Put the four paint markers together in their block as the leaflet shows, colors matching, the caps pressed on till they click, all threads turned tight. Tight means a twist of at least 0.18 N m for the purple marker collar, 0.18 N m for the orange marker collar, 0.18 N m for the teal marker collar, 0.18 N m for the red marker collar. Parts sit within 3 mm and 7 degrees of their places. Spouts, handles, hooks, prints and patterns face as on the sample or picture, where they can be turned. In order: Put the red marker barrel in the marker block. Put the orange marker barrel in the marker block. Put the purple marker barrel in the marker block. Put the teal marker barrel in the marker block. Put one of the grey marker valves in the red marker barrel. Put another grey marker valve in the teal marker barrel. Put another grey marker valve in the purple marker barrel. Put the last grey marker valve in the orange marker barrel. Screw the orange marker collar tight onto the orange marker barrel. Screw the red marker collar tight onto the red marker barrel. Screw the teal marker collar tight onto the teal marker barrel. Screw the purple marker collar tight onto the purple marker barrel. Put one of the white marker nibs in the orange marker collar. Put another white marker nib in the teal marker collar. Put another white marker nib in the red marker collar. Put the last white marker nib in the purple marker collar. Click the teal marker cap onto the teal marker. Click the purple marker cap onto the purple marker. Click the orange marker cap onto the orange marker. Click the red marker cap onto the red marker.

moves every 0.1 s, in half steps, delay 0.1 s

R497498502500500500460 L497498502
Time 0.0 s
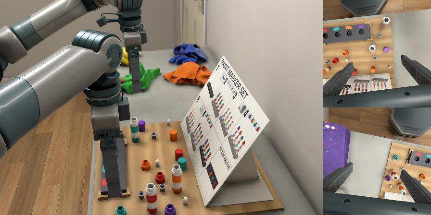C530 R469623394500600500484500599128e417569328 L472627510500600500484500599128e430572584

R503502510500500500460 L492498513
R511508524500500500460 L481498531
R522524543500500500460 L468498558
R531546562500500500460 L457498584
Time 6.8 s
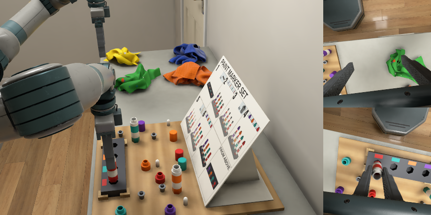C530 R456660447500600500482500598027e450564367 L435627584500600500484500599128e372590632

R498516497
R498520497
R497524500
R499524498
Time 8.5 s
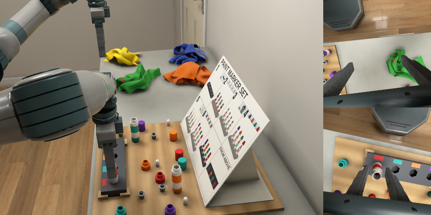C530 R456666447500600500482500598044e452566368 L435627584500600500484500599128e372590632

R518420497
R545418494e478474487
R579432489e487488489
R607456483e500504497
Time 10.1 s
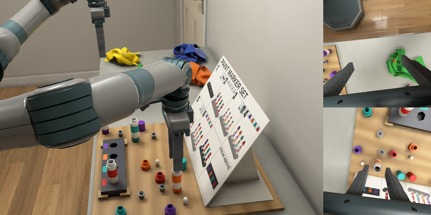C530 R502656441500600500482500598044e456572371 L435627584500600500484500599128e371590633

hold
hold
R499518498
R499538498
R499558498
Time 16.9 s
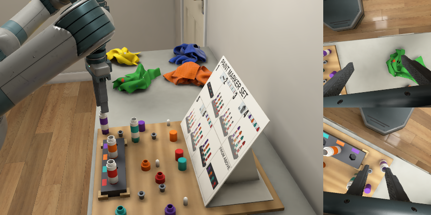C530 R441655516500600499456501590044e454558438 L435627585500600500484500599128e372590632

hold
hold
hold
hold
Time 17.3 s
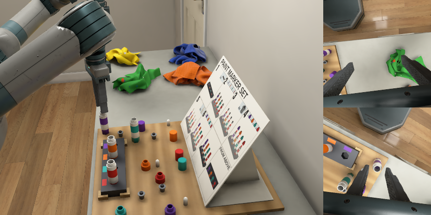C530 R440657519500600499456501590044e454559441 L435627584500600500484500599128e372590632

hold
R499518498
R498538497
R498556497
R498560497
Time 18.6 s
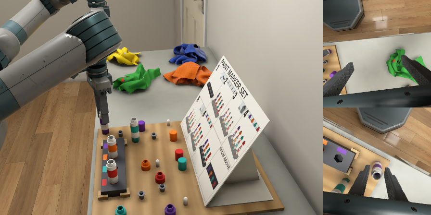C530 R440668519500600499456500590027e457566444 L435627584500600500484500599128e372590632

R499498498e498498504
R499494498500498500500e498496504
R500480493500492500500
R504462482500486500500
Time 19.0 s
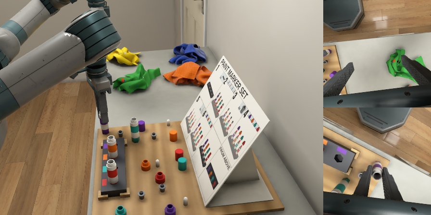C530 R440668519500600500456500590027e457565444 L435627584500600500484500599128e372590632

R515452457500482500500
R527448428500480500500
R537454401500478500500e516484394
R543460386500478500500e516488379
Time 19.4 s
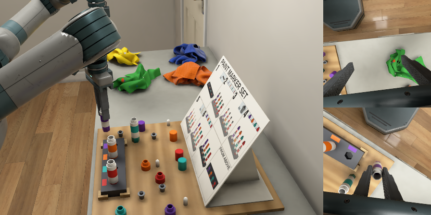C530 R443661513500600500447500585027e457562437 L434627585500600500484500599128e372590632

R543472386498478501500e514496381
R539486397498478501500e512506395
R529506424498478501500
R517520453499478498500
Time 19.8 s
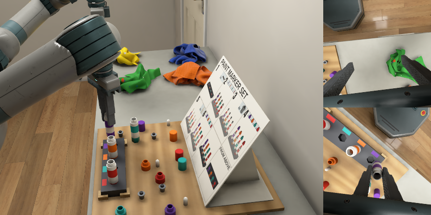C530 R450657496500600500438500578027e460561418 L435627584500600500484500599128e372590632

R507522475499484498500
hold
hold
hold
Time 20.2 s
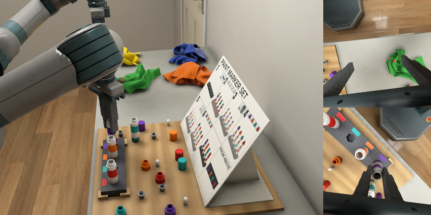C530 R451660492500600500431500573027e461563413 L435627585500600500484500599128e372590632

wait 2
R499502498
R498506497
R498512497
R498516497
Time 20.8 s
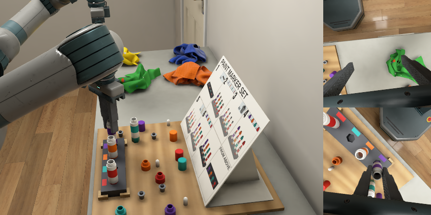C530 R451661492500600500431500573027e461564413 L435627584500600500484500599128e372590632

R498520497
R499524498
R499524498
R499520498
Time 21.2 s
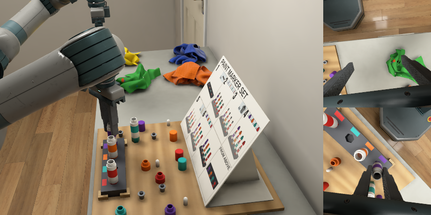C530 R451664491500600500431500573027e462565413 L435627584500600500484500599128e372590632

R499512498
hold
hold
hold
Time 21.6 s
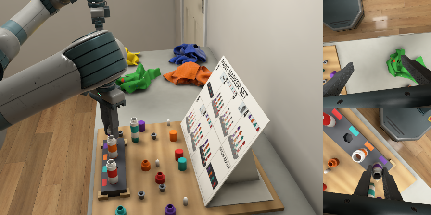C530 R451667492500600500431500573027e463567414 L435627584500600500484500599128e372590632

R498498497500500500517
hold
hold
R499498498
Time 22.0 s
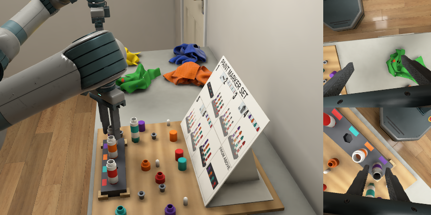C530 R451667491500600500431500573044e463567414 L435627584500600500484500599128e372590632

R499496498
R499480498500504500500
R500462500500508500500e490478497
R510442507500512500500e486468498
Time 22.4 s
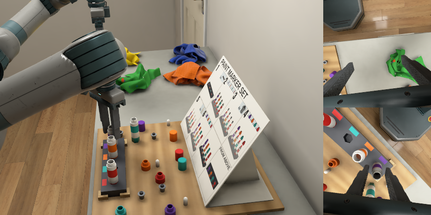C530 R451665491500600500432500573044e463567414 L435627584500600500484500599128e372590632

R523432518500514500500e485468503
R546442536500516500500e493484520
R567458550500516500500e499500536
R575476559500516500500e504514546
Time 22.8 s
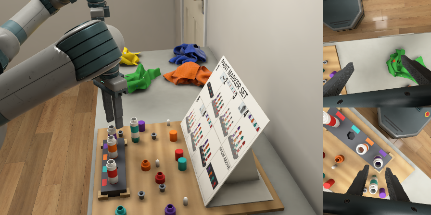C530 R456656495500600500438500578044e460562414 L434627584500600500484500599128e372590632

R573492555500516500500e508524551
R556504543502516499500e508522544
R539514529502514499500
R521514515502510499500
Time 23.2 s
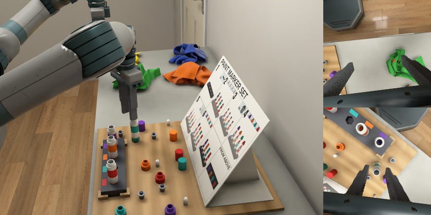C530 R467655503499600499445500583044e461564421 L435627585500600500484500599128e372590632

hold
hold
hold
hold
R499518498
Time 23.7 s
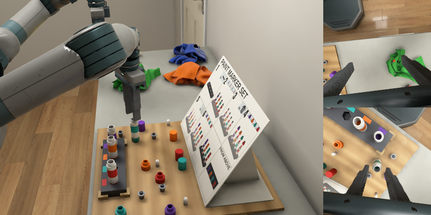C530 R468657505500600500447500585044e462566423 L435627584500600500484500599128e372590632

R499538498
R499556498
R499560498
R499548498
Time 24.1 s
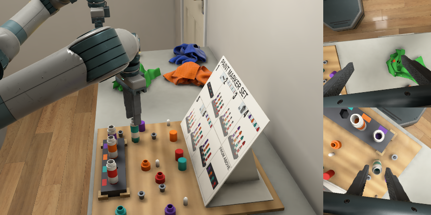C530 R469663505500600500447500585044e463568424 L435627584500600500484500599128e372590632

R499530498
R498514497
hold
hold
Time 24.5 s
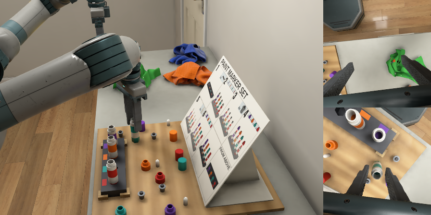C530 R468668505500600500447500585044e464572425 L435627584500600500484500599128e372590632

R499500498500500500460
R499498498500500500460
R499498498500500500467
hold
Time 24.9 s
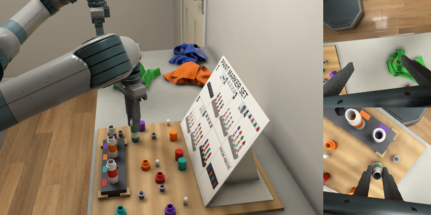C530 R469668505500600500447500585027e464572425 L435627584500600500484500599128e372590632

R498494497
R497478492502502499500e494484495
R494456482
R486432461500504500500
R478416437500504500500
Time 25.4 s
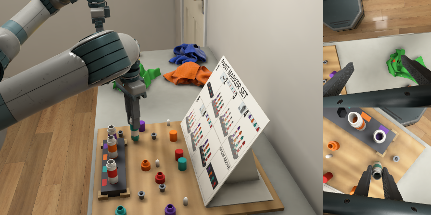C530 R468664504500600500448500585027e463570424 L435628585500600500484500599128e372590632

R470404413500504500500
R465400399500504500500e469436397
R463400388498504501500e462438391
R460404385498504501500e457444385
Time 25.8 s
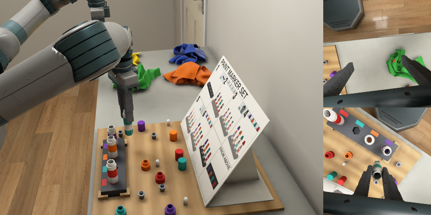C530 R464648489501600501450500587027e458558406 L435627584500600500484500599128e372590632

R459420376498504501500e457458378
R456448373498506501500e458474375
R461504382e475502392
R468560402498504501500e495528419
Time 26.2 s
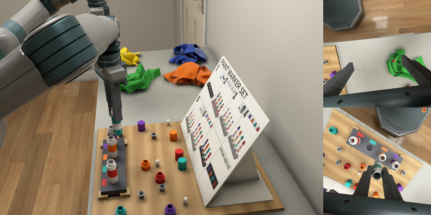C530 R457639470501600501452500588027e452553387 L434627584500600500484500599128e372590632

R479598434498504501500e514546455
R486608461498504501500e526552481
R491594482500504500500e526546498
R494572492500504500500e524536505
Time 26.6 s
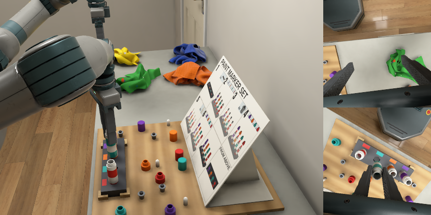C530 R455652462500600500454500589027e453558382 L435627584500600500484500599128e372590632

R496544495
hold
hold
hold
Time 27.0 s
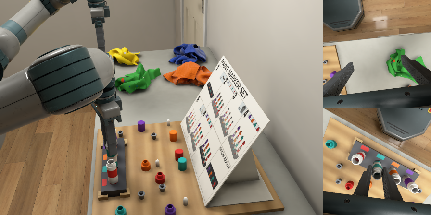C530 R455660462500600500455500590027e456563382 L435627584500600500484500599128e372590632

hold
R498504497500502500500
R498508497
R498514497
R499518498
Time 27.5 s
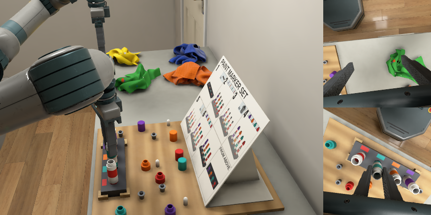C530 R455661462500600500456500590027e456563383 L435627584500600500484500599128e372590632

R499522498
R499524498
R498522497
R498518497
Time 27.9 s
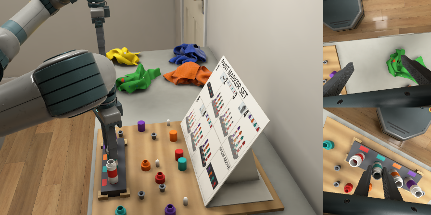C530 R455664462500600500456500590027e457565383 L435627584500600500484500599128e372590632

R499512498
hold
hold
hold
R498500497500500500517
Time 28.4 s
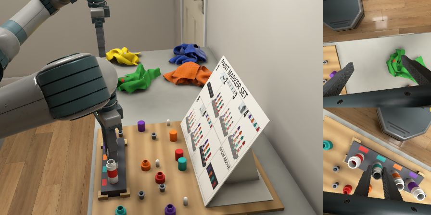C530 R455666462500600499456500590027e458566384 L434627584500600500484500599128e372590632

hold
hold
hold
R497486500502504499500
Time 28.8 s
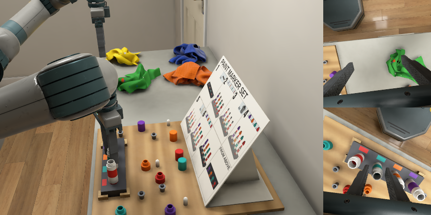C530 R455667462500600499456501590044e458567384 L435627584500600500484500599128e372590632

R497466500502508499500e488478497
R502436496502512499500e477464489
R508408494500514500500e469452481
R530410480500516500484e469464468
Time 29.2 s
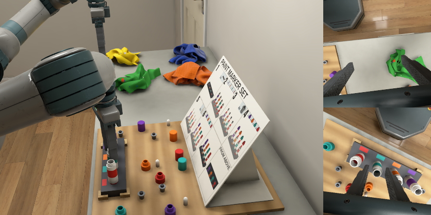C530 R455661462500600500460500592044e457564383 L435627584500600500484500599128e372590632

R561438465500516500500e478488457
R591482448500518500500e492520452
R608524438500518500500e504542455
R614552436500516500500e513556461
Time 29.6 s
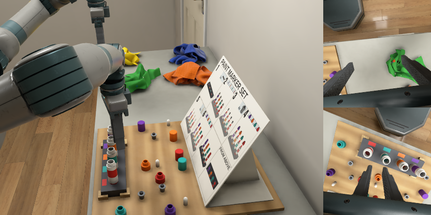C530 R467653455500600500470500595028e453562375 L434627584500600500484500599128e372590632

R614568436500516500500e516560468
R607572439500516500500
R596570444499516498500
R578562455499516498500
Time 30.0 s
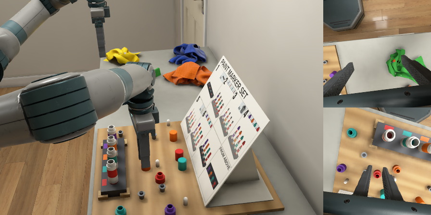C530 R482662447499600500477500597028e455569371 L435627584500600500484500599128e372590632

R557554466500516497500
R536538478500514497500
R519522489
hold
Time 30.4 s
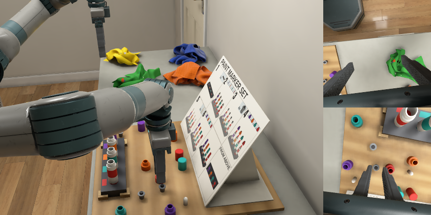C530 R492671442500600500486500599028e457576369 L435627584500600500484500599128e371590633

hold
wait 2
R499508498
R499520498
R499530498
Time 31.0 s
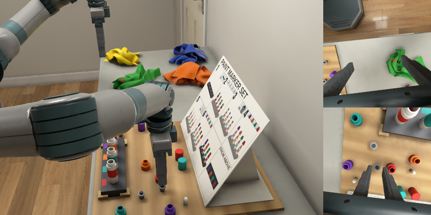C530 R492672442500600500486500599028e457577369 L435627584500600500484500599128e371590632

R499532498
R499526498
R499518498e506506508
hold
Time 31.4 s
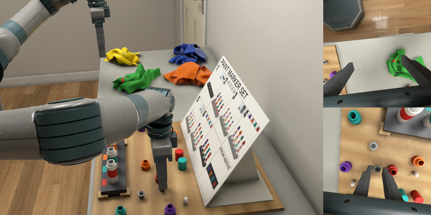C530 R492677442500600500486500599028e458580369 L435627584500600500484500599128e371590632

hold
hold
R498500497500500500472
hold
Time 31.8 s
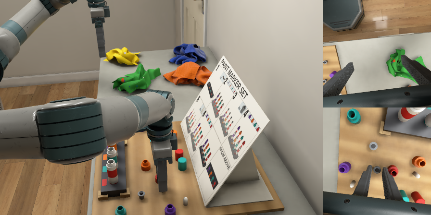C530 R492678442500600500486500599028e458579370 L435627584500600500484500599128e371590633

hold
hold
R497496500
R494478499
R488456501
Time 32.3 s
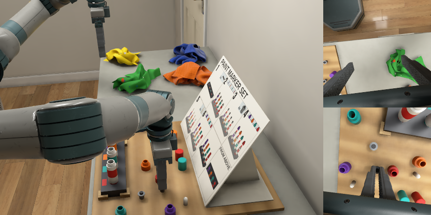C530 R492678442500600500486500599009e458579370 L435627584500600500484500599128e371590633

R468432504
R442418505
R416410510e469442485
R397410511e465438486
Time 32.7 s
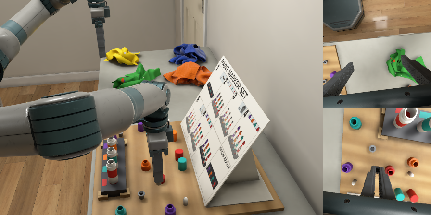C530 R488670442500600500486500599009e456575368 L435627584500600500484500599128e371590633

R383414514e464436492
R379420514e464440492
R382432515e468446497
R392448512e474456499
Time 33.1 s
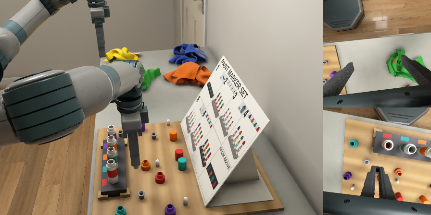C530 R470654445501600500486500599009e448562366 L434627584500600500484500599128e372590632

R419476508
R446500505
R471512501
hold
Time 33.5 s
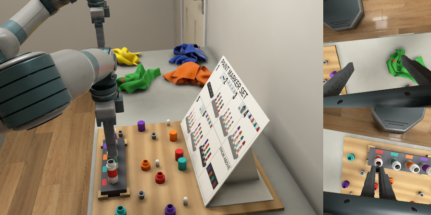C530 R458650447501600500486500599009e446559366 L434627584500600500484500599128e372590632

hold
hold
hold
hold
R499502498
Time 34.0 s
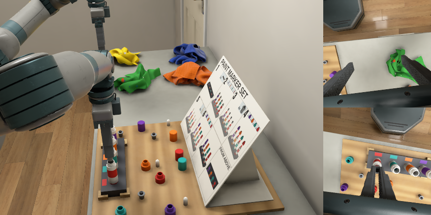C530 R456652447500600500486500599009e447559366 L435627584500600500484500599128e372590632

R499506498
R499512498
R499518498
R499524498
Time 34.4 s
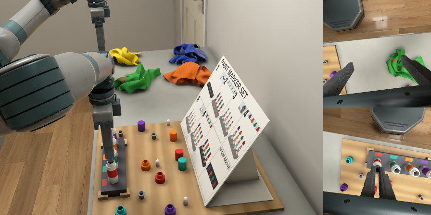C530 R457653447500600500486500599009e447560366 L435627584500600500484500599128e372590632

R499528498
R499534498
R498538497e513516508
R498532497
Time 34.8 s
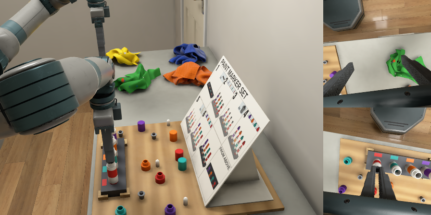C530 R457657447500600500486500599009e449562367 L434627584500600500484500599128e372590632

hold
hold
hold
R499520496
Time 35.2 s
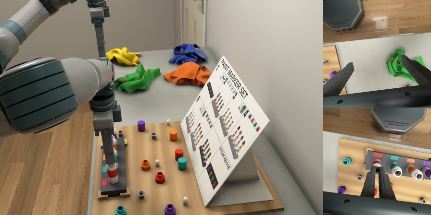C530 R456657447501600500486500599009e449562367 L434627585500600500484500599128e372590632

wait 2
R496510495
R496502495500500500519
hold
R499502496
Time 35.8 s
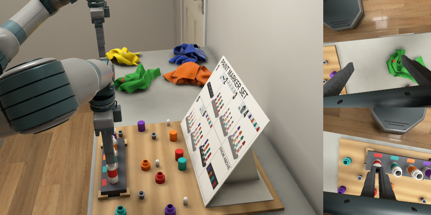C530 R456657447500600500486500599019e449562367 L434628585500600500484500599128e372590632

hold
R499492498
R500474497
R510460493
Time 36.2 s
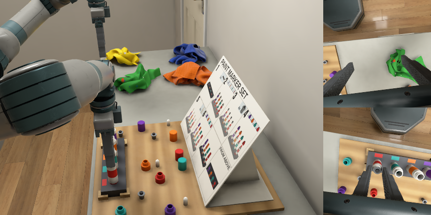C530 R457658447500600500486500599028e449562367 L435627584500600500484500599128e372590632

R536464478
R563484461e492516469
R586522449e501536467
R595554443e510552470
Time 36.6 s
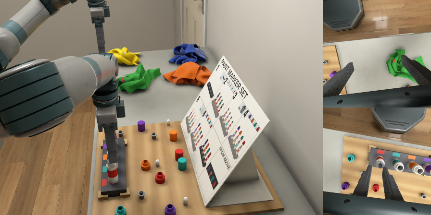C530 R461653445501600500486500599028e447562364 L434627585500600500484500599128e372590632

R582576450e519562479
R563586461e522558489
R540578473
R521564485
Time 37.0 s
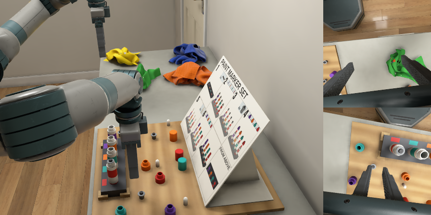C530 R475664436500600500486500599028e450572359 L435627584500600500484500599128e372590632

R510540493
hold
hold
R499502498
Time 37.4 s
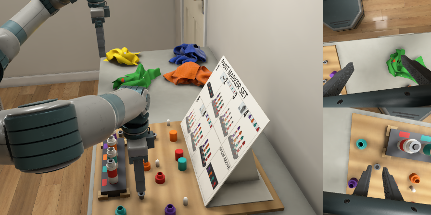C530 R477671435500600500486500599028e451575359 L435627584500600500484500599128e372590632

hold
hold
R497508500
R497518500
R497528500
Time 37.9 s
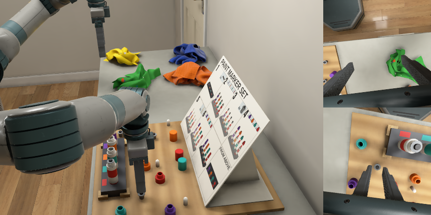C530 R477672435500600500486500599028e451575359 L435627584500600500484500599128e372590632

R499532498
R499528498
R499520498
hold
